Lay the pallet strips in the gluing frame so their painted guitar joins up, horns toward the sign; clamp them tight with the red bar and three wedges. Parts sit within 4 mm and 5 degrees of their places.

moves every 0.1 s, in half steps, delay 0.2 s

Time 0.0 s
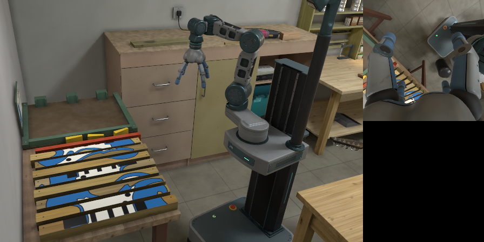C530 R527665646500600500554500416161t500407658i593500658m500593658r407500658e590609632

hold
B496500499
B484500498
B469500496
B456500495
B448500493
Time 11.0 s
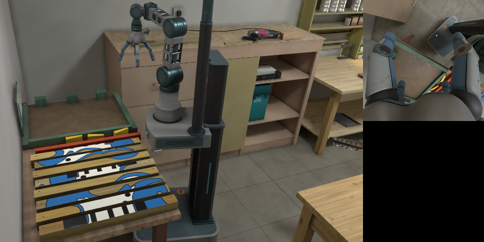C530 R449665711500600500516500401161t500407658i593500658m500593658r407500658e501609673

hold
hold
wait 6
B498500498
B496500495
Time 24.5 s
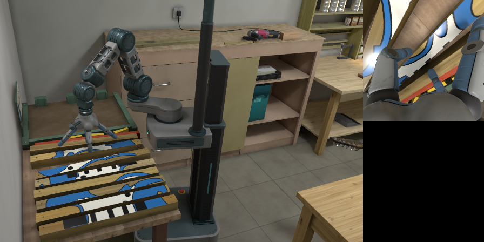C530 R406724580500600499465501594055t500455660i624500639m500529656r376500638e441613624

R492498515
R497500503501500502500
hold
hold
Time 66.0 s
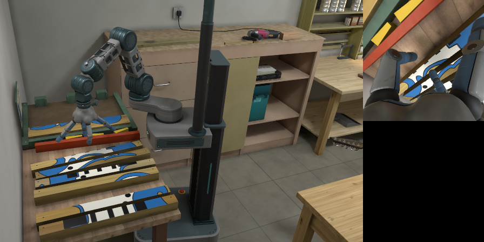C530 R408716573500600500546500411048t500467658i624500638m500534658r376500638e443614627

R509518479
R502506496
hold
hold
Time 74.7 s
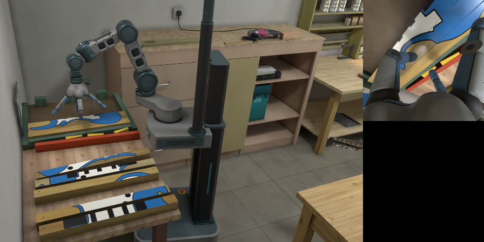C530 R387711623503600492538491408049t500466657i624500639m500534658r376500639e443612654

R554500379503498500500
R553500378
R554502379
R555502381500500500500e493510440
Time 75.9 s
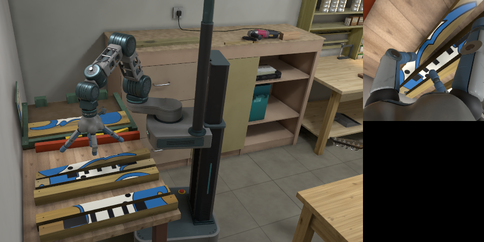C530 R421712547502600497538496407049t500466657i624500638m500534658r376500638e444616612

R553502380
R554502379501498502500
R555502381
R555500381
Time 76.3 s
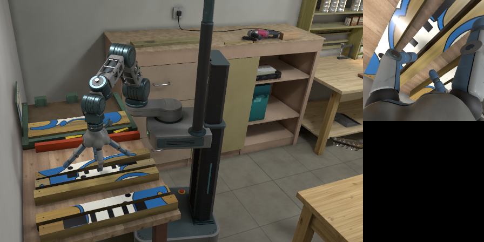C530 R432712522501600498538498407049t500466657i624500638m500534658r376500638e447621591

R553504380501500502500
R553508380
R552524389
R545542403
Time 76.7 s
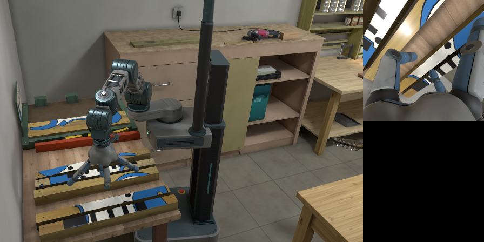C530 R443712497501600500538500408049t500466657i624500638m500534658r376500638e453630569

R534548426
R522538449
R510520472
R502506490
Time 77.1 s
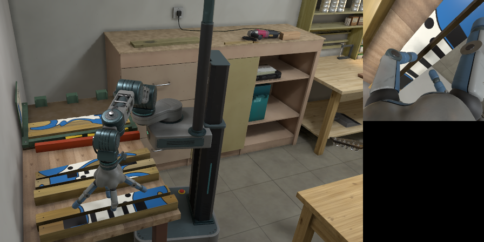C530 R452721478501600501538501408049t500466657i624500638m500534658r376500638e460643550

hold
hold
hold
R500500500
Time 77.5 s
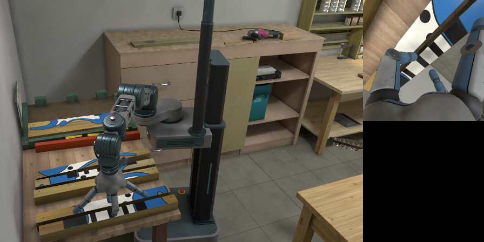C530 R453722476500600500538500408049t500466657i624500638m500534658r376500638e462647547

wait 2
R502514499t500501500m500499500
R502528499e498520494
R502532499501502502500
R500526500t500499500m500501500
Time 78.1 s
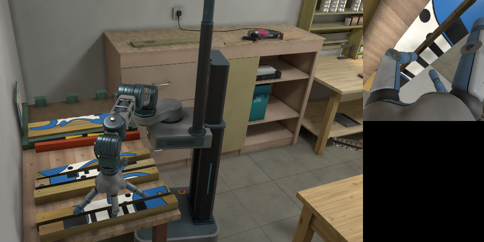C530 R453724476500600500538500408048t500467657i624500638m500533658r376500638e462647547

R498518501500500500500
R498516504
R497518503
R498520504m500494499
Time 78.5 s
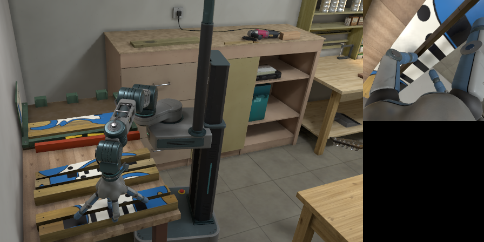C530 R453729475500600500538500408047t500468657i624500638m500534658r376500638e462650546

Rm500494500
Rt500496502m500497500
R497512503t500505499i498500501m500486494r502500501
Rt500515494i495500504m500471485r505500504
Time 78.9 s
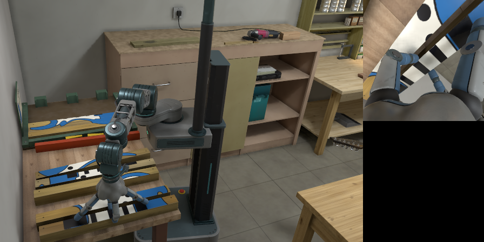C530 R453730475499600500538500408042t500471655i624500638m500532658r376500638e462651545

Rt500521489i493500506m500461476r507500506
R495506504i493500505m500462478r507500505
R491488502t500521490i493500505m500462478r507500505
R487464498i493500505r507500505
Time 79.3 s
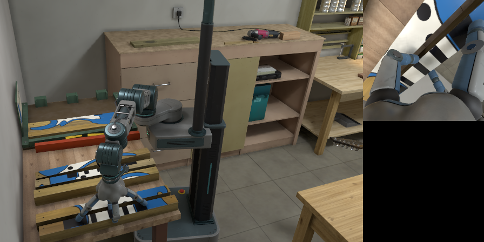C530 R453731475500600500538500408038t500473655i619500643m500530657r381500643e462651545

R481428493i493500505r507500505
R479406494
R480418507i493500505r507500505
R477446525
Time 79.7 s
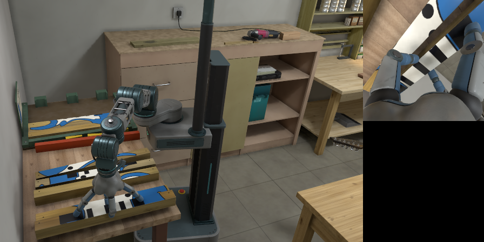C530 R450721475500600500538500407038t500472655i615500645m500530657r385500645e461649546

R467474560
R458490592
R452496613
R450498620t500522489i493500505m500463478r507500505
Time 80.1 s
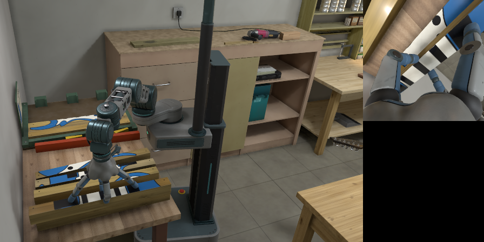C530 R444713483500600500538500407038t500472655i614500646m500529657r386500646e458642551

R452498621
R450498623
R450496623e470464603
R449498621
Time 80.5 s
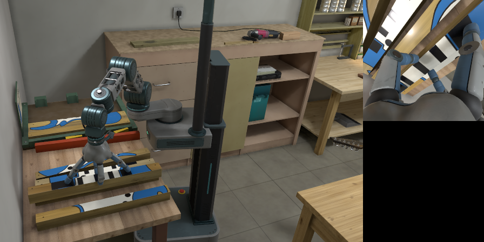C530 R434713507500600499538500408038t500472655i614500646m500529657r386500647e450629573

R447498622
R449498621
R450498620
R449496621
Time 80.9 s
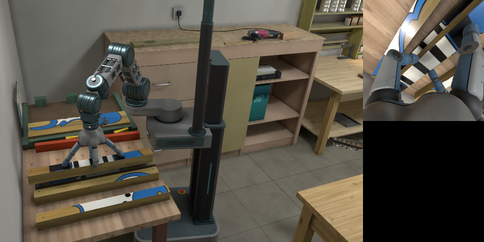C530 R423713533500600499538500408038t500472655i613500647m500529657r387500647e445621594

R449498621
R449498621
R449498621
R449498621
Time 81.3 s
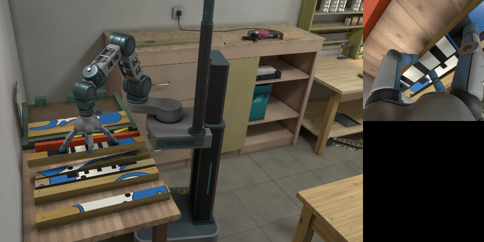C530 R413713558500600499538500408038t500472655i613500647m500529657r387500647e443616613

R449498621
R449498621
R450498620
R449498621
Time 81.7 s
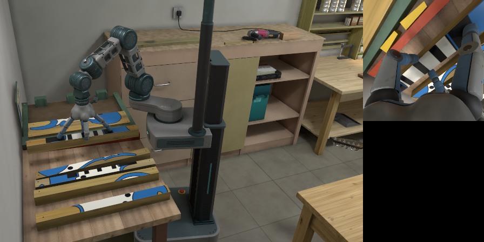C530 R402714584500600500538500408038t500472655i613500647m500529657r387500647e443613630

R449498621i493500505r507500505
R449498621
R450498620
R450506620t500484510i515500488m500523513r485500488
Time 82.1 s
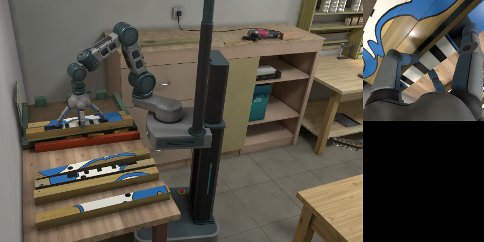C530 R392714609500600500538500408015t500482651i611500649m500516651r390500649e444612643

R449506621m500525514
R458502598
R478500551
R496500511
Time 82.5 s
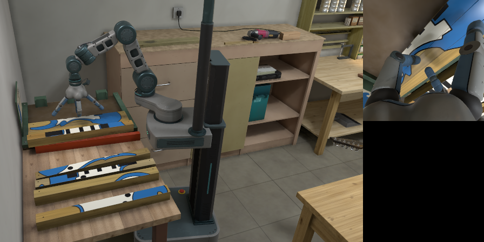C530 R381714634501600500538499408028t500475657i621500641m500522655r380500641e441613652

hold
hold
R500500500
R500494500
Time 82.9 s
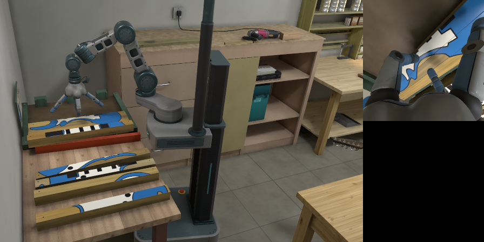C530 R380714638500600500538500408036t500473658i624500638m500527657r377500639e441614655

R500486500e500486500
R500480500e498480501
R500486500e497484500
hold
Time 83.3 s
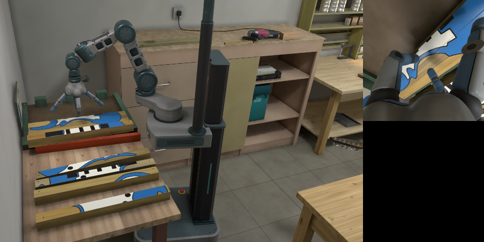C530 R380712638500600500538500407036t500473658i624500638m500527657r376500639e441613655

hold
R500500500
hold
hold
Rt500498500m500502500
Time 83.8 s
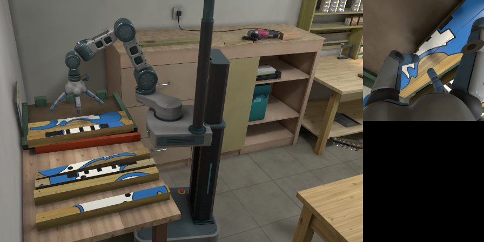C530 R380711638500600500538500407036t500473658i624500638m500527657r376500639e441611655

Rt500487504i494500505m500513504r505500504
Rt500464506i484500512m500536506r515500512
Rt500448502i475500516m500554502r524500516
Rt500451495i476500514m500552496r525500514
Rt500469494
Ri492500504
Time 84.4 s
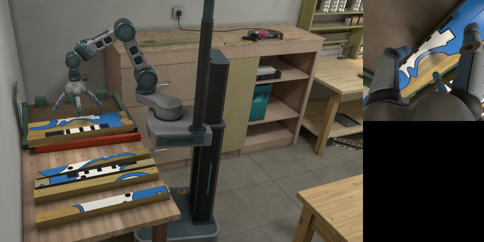C530 R380711638500600500538500407104t500437664i610500649m500560664r389500649e441611655

hold
Rr501500501
R502500496500496500500t500509500i491500501m500493500r510500501
R507500486500488500500t500512500i487500501m500489500r513500501
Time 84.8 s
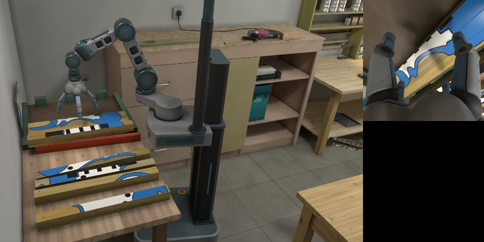C530 R380711638500600500538500407161t500406658i594500657m500592658r406500657e441611655

R510498472500474500500t500510499i488500500m500489499r512500500
R517496456500460500500t500510499i490500499m500490499r510500499
R524496445500448500500t500511499i490500499m500490499r510500499
R526496438497442500500t500512500i489500500m500488500r511500500
